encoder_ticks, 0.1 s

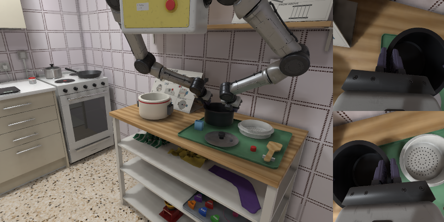R joints 26 47 -89 104 -18 -71 -69, 373 -265 976, 68 -21 -70, -30 -95 0, 13. L joints 34 6 -93 78 -12 -61 -95, 423 -93 975, 67 -20 -71, -29 -96 0, 13. Torso joints 671. Base. Camera -799 -370 1372, 85 39 -35, 41 -91 0
2340,2578,1040,3228,1842,1243,1266,13,2435,2114,986,2932,1913,1352,964,13,671,0,0,2048

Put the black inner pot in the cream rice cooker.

2360,2605,1047,3318,1872,1203,1221,0,2452,2151,1003,3040,1937,1278,944,0,672,0,0,2048
